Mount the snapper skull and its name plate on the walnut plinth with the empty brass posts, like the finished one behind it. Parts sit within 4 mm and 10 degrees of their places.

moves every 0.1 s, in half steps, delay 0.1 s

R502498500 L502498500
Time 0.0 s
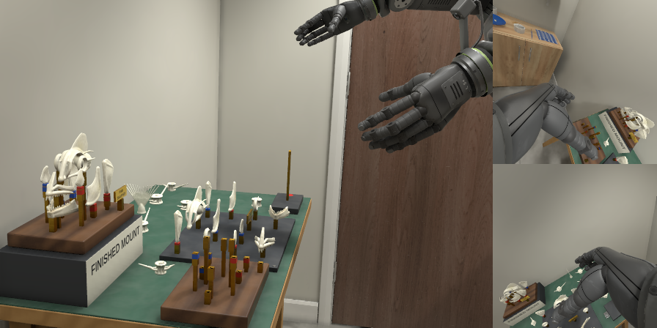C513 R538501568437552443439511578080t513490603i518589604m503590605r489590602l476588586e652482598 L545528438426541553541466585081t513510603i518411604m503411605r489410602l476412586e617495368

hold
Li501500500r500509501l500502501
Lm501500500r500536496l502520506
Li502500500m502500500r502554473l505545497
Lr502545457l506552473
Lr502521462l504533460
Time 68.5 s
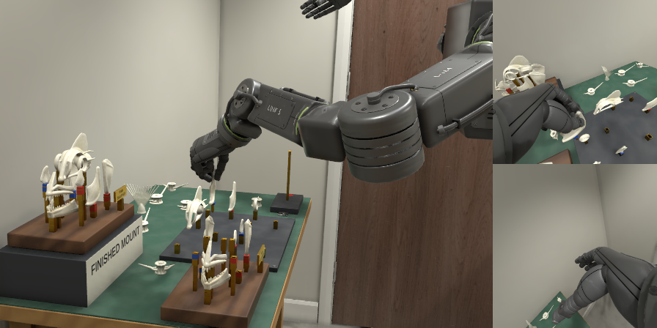C513 R543485631421552469470511595080t513490603i518589604m503590605r489590602l476588586e660465620 L486566503508589545598500481001t513469605i519455606m506455606r491466550l482466545e547530415

L488460359e563442419
L491494369502500498500
L492534387
L494572426
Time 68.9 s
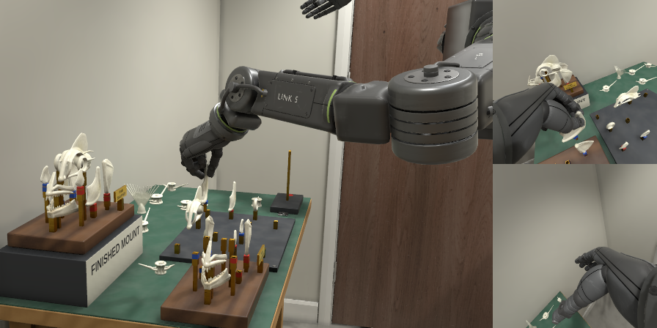C513 R543485631421552469470512595080t513490603i518589604m503590605r489590602l476588586e660465620 L485563483509588546598500481001t513469605i519455606m506455606r491466550l482466545e557522403

L496590460
L501586486
L502568498
L504542500
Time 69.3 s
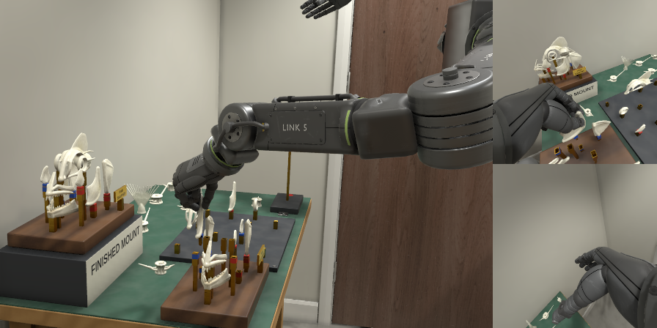C513 R543485631421552469470512595080t513490603i518589604m503590605r489590602l476588586e660465620 L484576476509588546598500481001t513468605i519455606m506455606r491466550l482466545e559526403

hold
hold
hold
hold
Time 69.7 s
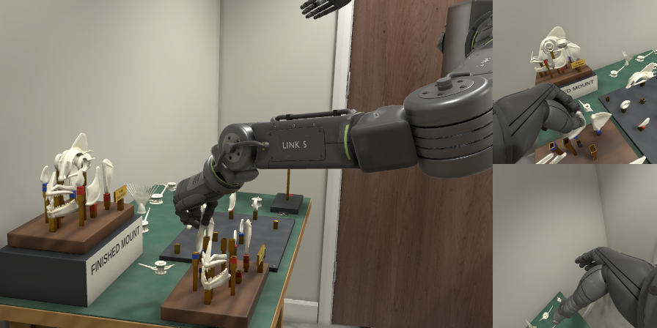C513 R543485631421552469470511595080t513490603i518589604m503590605r489590602l476588586e660465620 L484580476509588546598500481001t513469605i519455606m506455606r491466550l482466545e559527403

hold
L502498500500500502500
L506500500498502504500t501492497m499504498r500499499
L510504501498506506500
L512506503496508508500
L512510503498508508500
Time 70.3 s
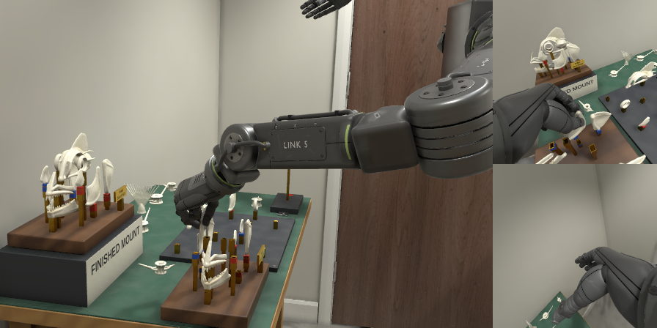C513 R543485631421552469470511595080t513490603i518589604m503590605r489590602l476588586e660465620 L485581476508589545598502479001t513468604i520455606m505455606r491465550l482466545e559527403

L510512501498506506500
L508512500500506504500
L504512500
L502512500
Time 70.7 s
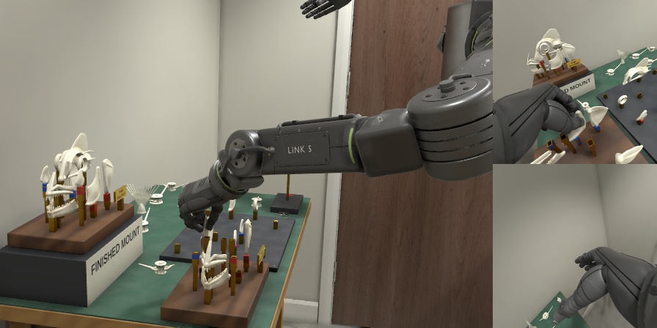C513 R543485631421552469470511595080t513490603i518589604m503590605r489590602l476588586e660465620 L486583477507590544597505475001t513468604i520454606m505455605r491465550l482466545e560527403

L502516500
L502498498
hold
Lt499494498i500504498
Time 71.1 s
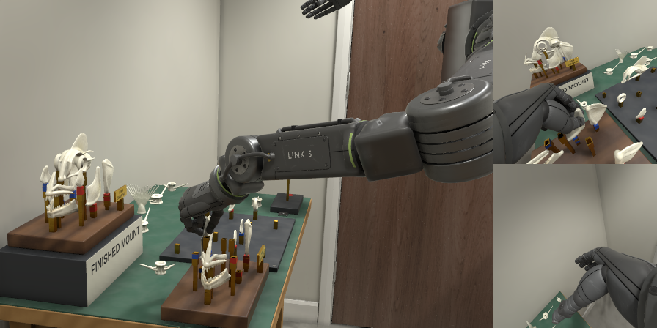C513 R543485631421552469470512595080t513490603i518589604m503590605r489590602l476588586e660465620 L486583477507590544597505475001t514468604i520454606m505455605r491465550l482466545e560528403

hold
hold
hold
L502490500
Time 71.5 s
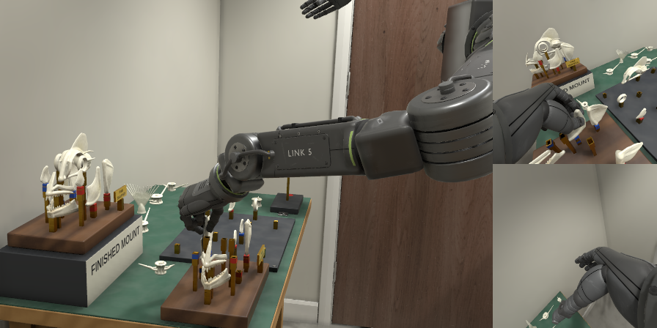C513 R543485631421552469470511595080t513490603i518589604m503590605r489590602l476588586e660465620 L486583477507590544597505475001t514468604i521455605m505455605r491465550l482466545e560527403

L502482500
hold
hold
hold
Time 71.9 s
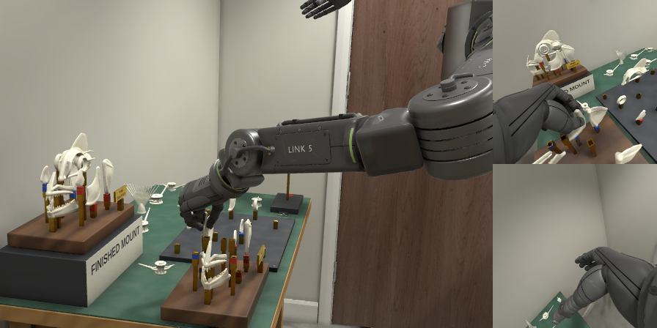C513 R543485631421552469470511595080t513490603i518589604m503590605r489590602l476588586e660465620 L486581477507590544597505475001t514468604i521455605m505455605r491465550l482466545e560527402

hold
L502498500498500502500
L502502500496502506500
L504506500493506510500
L504512502493506512500
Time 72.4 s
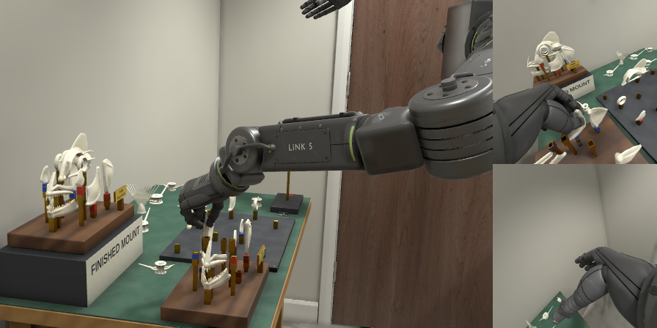C513 R543485631421552469470511595080t513490603i518589604m503590605r489590602l476588586e660465620 L486581477505591542596507474001t514468604i521455605m505455605r491465550l482466545e560527402

L504514502
L502514500498502506500
L502514500
L502514498
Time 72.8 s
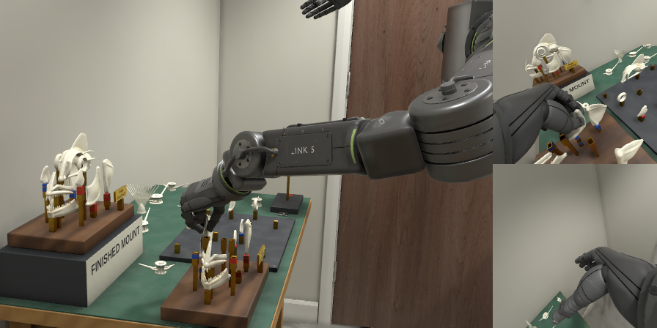C513 R543485631421552469470511595080t513490603i518589604m503590605r489590602l476588586e660465620 L486584477502592540595510472001t514468604i521455605m505455605r491465550l482466545e560528403

L502514500
L502514500
L502514500
L502512498
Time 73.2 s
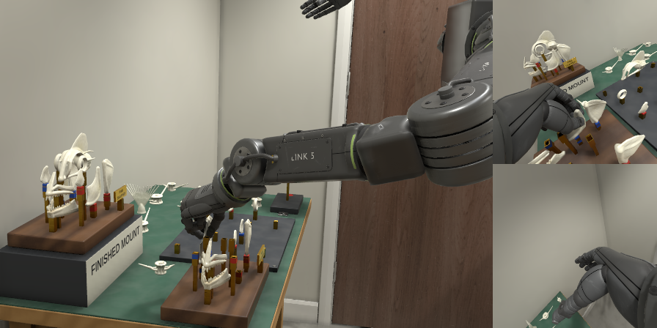C513 R543485631421552469470511595080t513490603i518589604m503590605r489590602l476588586e660465620 L486586477502592540595510472001t514468604i521455605m505455605r491465550l482466545e560529403

L502508498
hold
hold
hold
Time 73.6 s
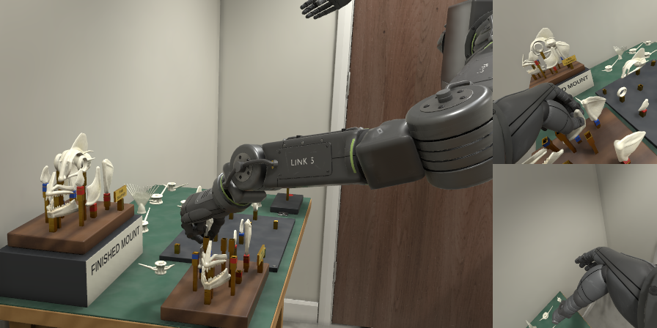C513 R543485631421552469470511595080t513490603i518589604m503590605r489590602l476588586e660465620 L486588477502592540595510472001t514468604i520455605m505455605r491465550l482466545e560529403

Lt499496499i499502499m500502499
Lt500499500i500501500m500501500
Lt500501500i500499500m500499500
Lt500501500i500498500m500498500
L502498500t500502500i500498500m500498500
Lt500503500i500497500m500497500
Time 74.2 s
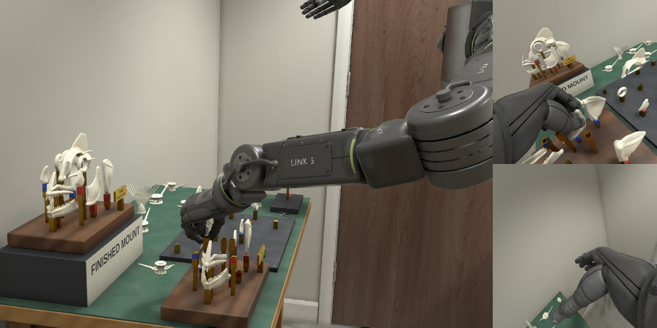C513 R543485631421552469470511595080t513490603i518589604m503590605r489590602l476588586e660465620 L486588477502592540595510472004t514470605i521453605m505453606r491465550l482466545e560529403

Lt500504500i500495500m500494500r500500501l500500501
Lr500500502l500501502
Lt499502500r500500503
Ll500501502
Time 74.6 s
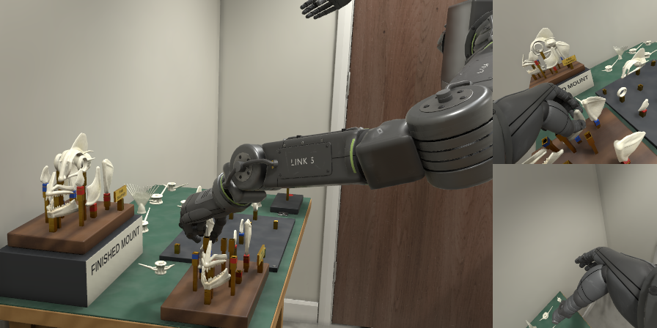C513 R543485631421552469470511595080t513490603i518589604m503590605r489590602l476588586e660465620 L486587477502592540595510472013t513473605i520448605m505448606r492465551l482467547e560529403

Ll500501502
L502496500r500500502l500500501
L502490500l501500501
L502472498i499500500l501500501
L502452502
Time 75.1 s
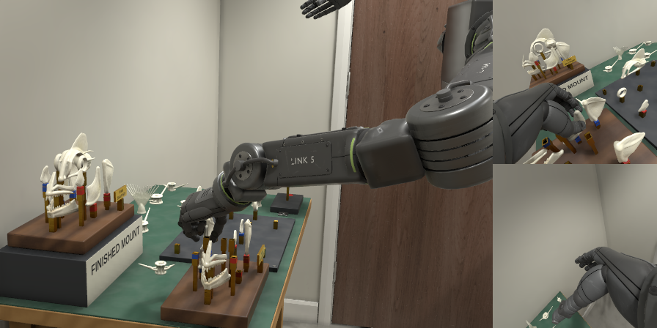C513 R543485631421552469470511595080t513490603i518589604m503590605r489590602l476588586e660465620 L486586477502592540595510472014t513474605i520448605m505447606r492465554l482468549e560529403

L503432514r500501501
L506424536l500499501
L510438575498500500500
L512460609496498498500
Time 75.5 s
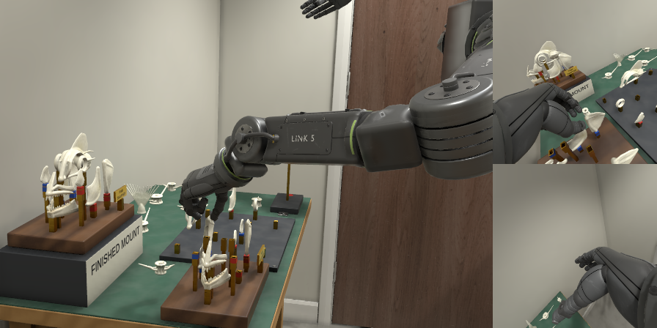C513 R543485631421552469470511595080t513490603i518589604m503590605r489590602l476588586e660465620 L487575484502592539595510472014t513474605i520448605m505447606r492466555l482467550e559527403

L515484631496496496500e438540569
L514498639496494496500e433546584
L516504641496496498500e435546595
L518508641496496498500e438546605
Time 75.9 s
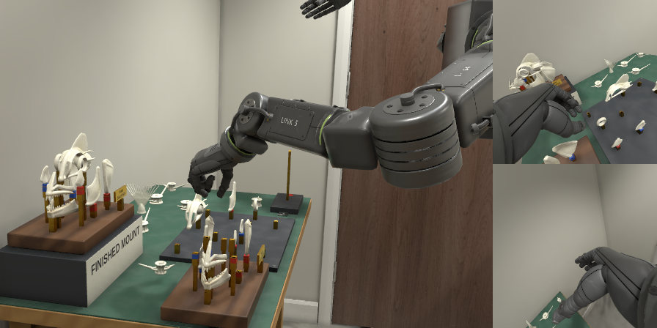C513 R543485631421552469471512595080t513490603i518589604m503590605r489590602l476588586e660465620 L489574504503593537596507474014t513474605i520448605m505447606r492466555l482467550e548534416

L518506641496496498500
L518506641496494496500
L518508641496494496500
L518508641496494496500
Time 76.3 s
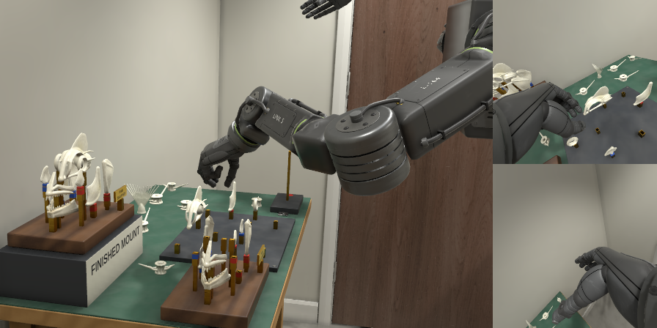C513 R543485631421552469471511595080t513490603i518589604m503590605r489590602l476588586e660465620 L491575527505594535597504476014t513474605i520448605m505447606r492466555l482467550e539541435

L516508639496496498500e467516634
L516506639496496498500e474508637
L516508637496496498500e482502639
L517510631496494498500e493500636
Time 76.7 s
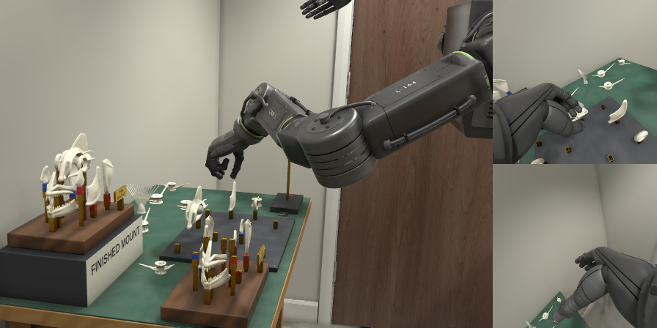C513 R543485632421552469471512595080t513490603i518589604m503590605r489590602l476588586e661465620 L494577550506594533598501479014t513474605i520448605m505447606r492466555l482467550e535543457

L516518617
L513524593
L509534557
L505536524
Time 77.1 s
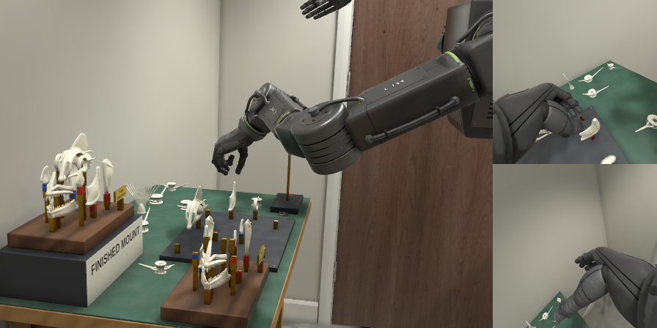C513 R543485632421552469471512595080t513490603i518589604m503590605r489590602l476588586e660465620 L496582568506595531598500481014t513474605i520448605m505447606r492466555l482467550e536544475

L502528504500500500500
hold
hold
hold
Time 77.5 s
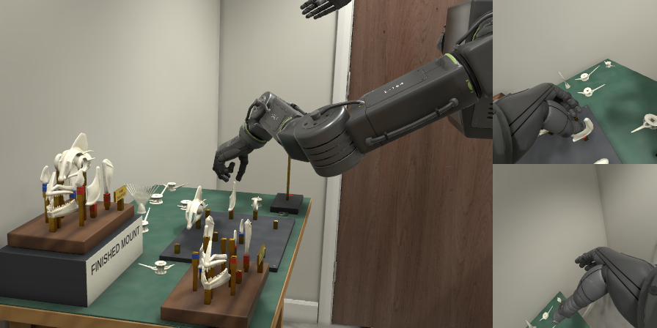C513 R543485632421552469470512595080t513490603i518589604m503590605r489590602l476588586e660465620 L496585569506595531598500481014t513474605i520448605m505447606r492466555l482467550e537545476

hold
L502514502t500501500i500499500
L504528506t500503500i500497500m500497500
L505538510
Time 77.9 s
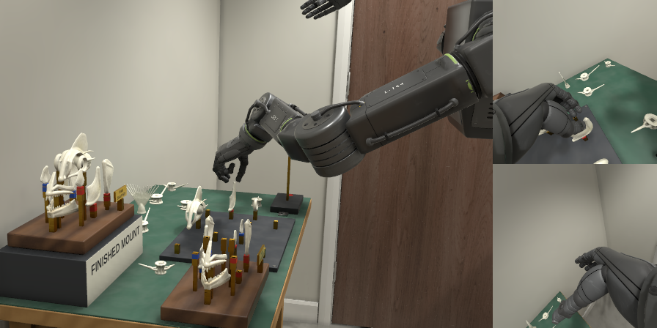C513 R543485632421552469470512595080t513490603i518589604m503590605r489590602l476588586e660465620 L496587569506595531598500481016t512475605i520447605m505446606r492466555l482467550e537546477

L505536510502500500500
L504526506
hold
hold
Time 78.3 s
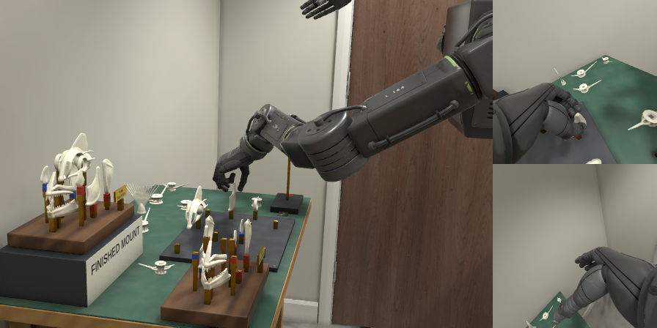C513 R543485632421552469470512595080t513490603i518589604m503590605r489590602l476588586e660465620 L496592571506595532598500481020t512477605i520445605m506444606r492466555l482467550e539548479

hold
hold
Lt500496500i500503500m500504500
Lt500494500i500505500m500506500
Lt500494500m500506500
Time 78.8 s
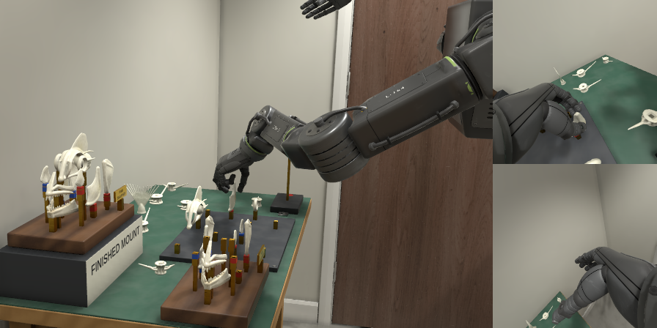C513 R543485632421552469470512595080t513490603i518589604m503590605r489590602l476588586e660465620 L496592571506595532598500481012t512473605i520448605m506448606r492466555l482467550e539548479

Lt500494500i500505500m500506500
Lt500495500i500505500m500506500
Lt500495500i500505500m500506500
Lt500496500i500506500m500506499
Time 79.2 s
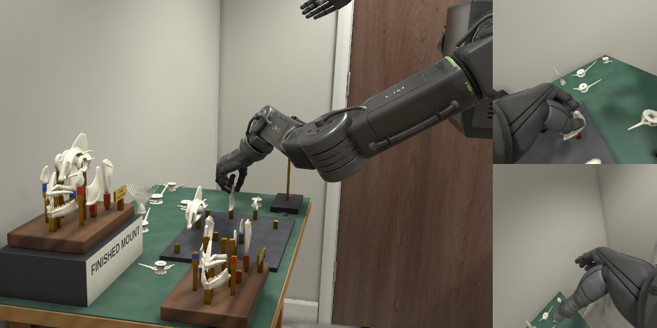C513 R543485632421552469470512595080t513490603i518589604m503590605r489590602l476588586e660465620 L496592571506595532598500481003t513469605i520453606m506453606r492466555l482467550e539548479

Lt500497499i500504500m500503499
Lt501492497i499502498m499504497r500500499l500500499
Lt501490496r500500497l500500498
L502496498t501491497
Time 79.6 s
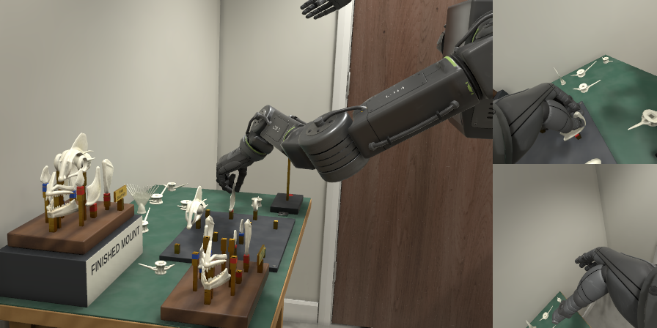C513 R543485632421552469470512595080t513490603i518589604m503590605r489590602l476588586e660465620 L496592571506595532598500481002t512468605i520454605m505454606r492466554l482467549e539548479

L502478498i500503499l500500498
L502456494t501493498r500500498l501500498e486480495
L503436476e479476475
L505428450r500499498l500500498e477476449
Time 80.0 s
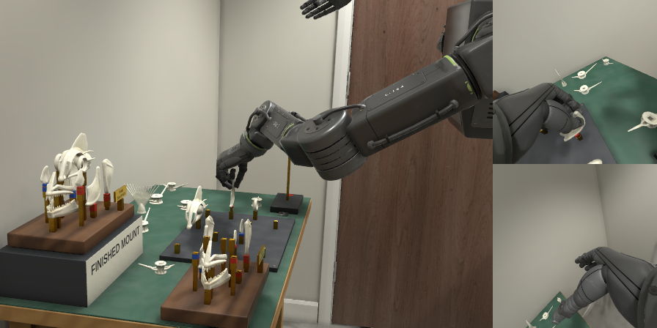C513 R543485632421552469470512595080t513490603i518589604m503590605r489590602l476588586e661465620 L496585569506595532598500481001t513468605i520453605m505454605r492466551l483467547e537546477

L507436414e481486415
L508446384e488492385
L510458362e495492368
L512460354502500498500e506490360
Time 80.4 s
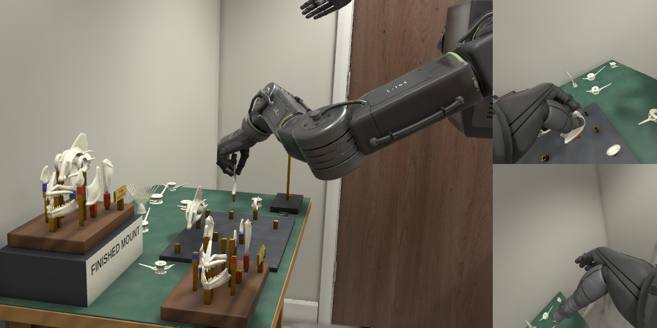C513 R543485631421552469470512595080t513490603i518589604m503590605r489590602l476588586e661465620 L497576551506594532598501481001t513468605i520453605m505454605r492465550l482467546e535544461

L512462352e516484357
L512462354e524476361
L512462354e532468364
L512462354
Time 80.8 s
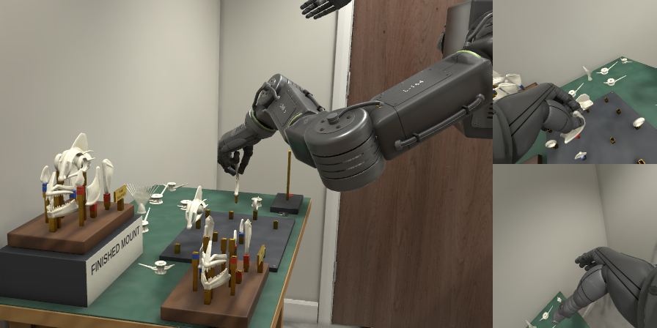C513 R543485632421552469470512595080t513490603i518589604m503590605r489590602l476588586e661465620 L499570528506594533598501481001t513468605i520453605m505454605r492465550l482467546e538540438

L512464352500500498500
L512464352
L512464352502500498500
L512464352
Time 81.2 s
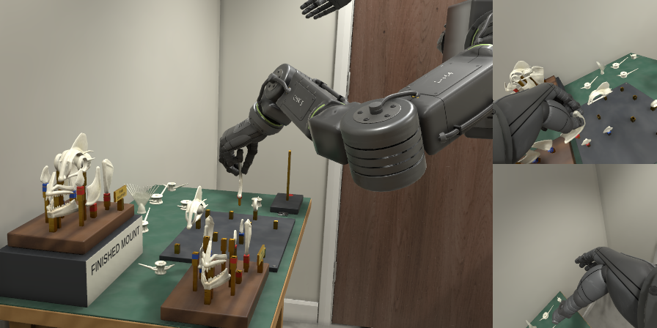C513 R543485631421552469470512595080t513490603i518589604m503590605r489590602l476588586e660465620 L501564504506594534598500481001t513468605i520453605m505454605r492465550l482467546e547533417

L512470350
L512482352
L512512362
L509542380
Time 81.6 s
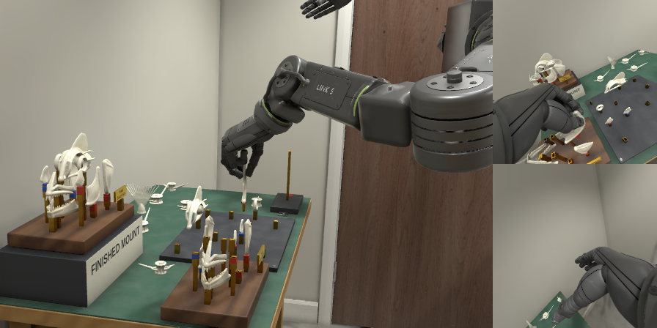C513 R543485631421552469470511595080t513490603i518589604m503590605r489590602l476588586e660465620 L502563481507594534598500481001t513468605i520453605m505454605r492465550l482467546e563522399

L507572418t500493498i499504498m500503499r500500499l500499499
L504588456
L503584484500500500500
L502568498
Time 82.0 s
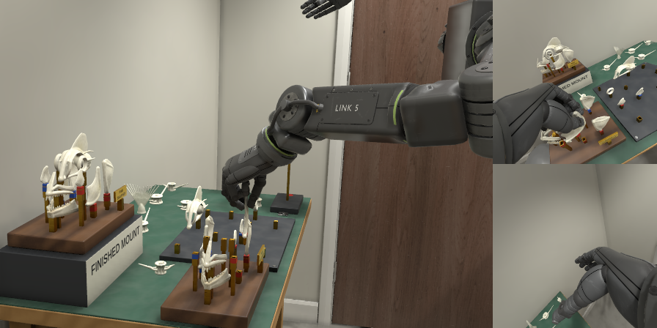C513 R543485631421552469470511595080t513490603i518589604m503590605r489590602l476588586e660465620 L503575473507594535598500481001t512468605i520454605m505454606r492465549l482466545e570521395

L502540500
Lt501495499i499503500
Lr500500501l501500501
Lt501494498i499503499
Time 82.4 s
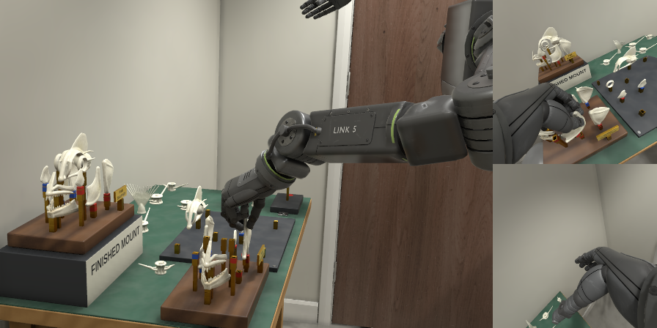C513 R543485631421552469470511595080t513490603i518589604m503590605r489590602l476588586e660465620 L503580473507594535598500481002t513468605i520454606m505454606r492465550l482466545e569523396

L502500500t500494498
hold
L500500502500506500500
L498504504500518502500e492492502
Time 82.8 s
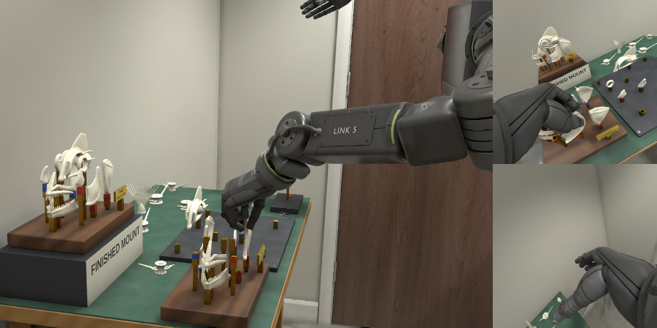C513 R543485631421552469470511595080t513490603i518589604m503590605r489590602l476588586e660465620 L503580473507594534598500480002t513468605i520454605m505454606r492465550l482466546e569523396

L496506506500528502500
L494508506500530504500
L496510504498526502500
L498512502498518502500
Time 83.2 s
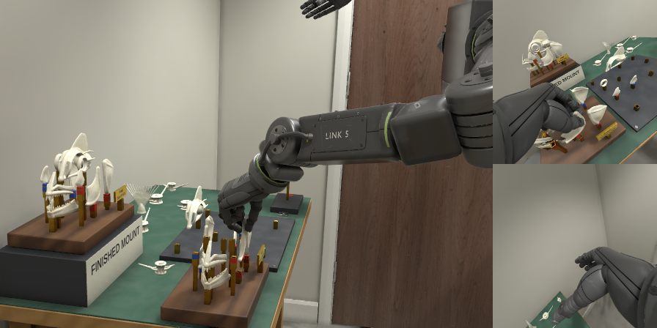C513 R543485631421552469470511595080t513490603i518589604m503590605r489590602l476588586e660465620 L502582474512594532593501464002t513468605i520454605m505454606r492465550l482466546e567522397

L500514500
L500514502500506500500
L502514500
L502514500
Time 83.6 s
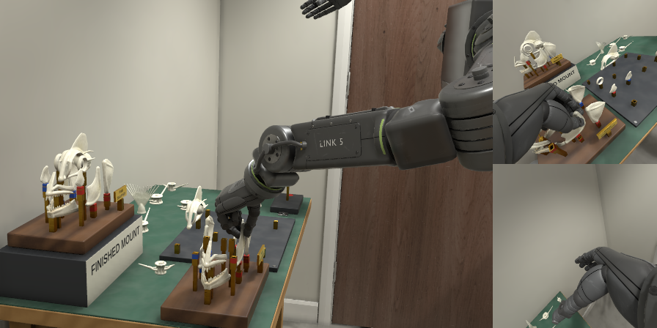C513 R543485631421552469470511595080t513490603i518589604m503590605r489590602l476588586e660465620 L502584474513594532592501461002t513468605i520454605m505454606r492465550l482466546e566523397

L502514500
L502514500
hold
hold
